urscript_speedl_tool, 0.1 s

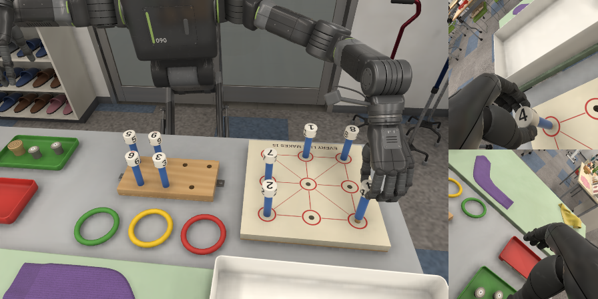R -515 358 704, 0 100 0, 1 0 -100, 96, tips 15 -12 123, 21 106 124, 4 106 125, -13 107 122, -28 104 102. L 284 515 431, 0 100 0, -2 0 100, 26, tips 16 -26 125, 22 -67 125, 5 -67 124, -12 -78 122, -27 -80 109. Camera 661, -3 68 73, 100 4 0

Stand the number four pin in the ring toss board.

speedl(in_tool([0.000, 0.000, 0.000, 0.00, 0.00, 0.00]), a=5) # right
rq_move(0) # right
set_thumb([0.000, 0.000, 0.000]) # right
set_index([0.000, 0.000, 0.000]) # right
set_middle([0.000, 0.000, 0.000]) # right
set_ring([0.000, 0.000, 0.000]) # right
set_little([0.000, 0.000, 0.000]) # right
speedl(in_tool([0.000, -0.004, 0.024, 0.00, 0.00, 0.00]), a=5) # left
rq_move(226) # left
set_thumb([0.000, 0.000, 0.000]) # left
set_index([0.000, 0.000, 0.000]) # left
set_middle([0.000, 0.000, 0.000]) # left
set_ring([0.000, 0.000, 0.000]) # left
set_little([0.000, 0.000, 0.000]) # left
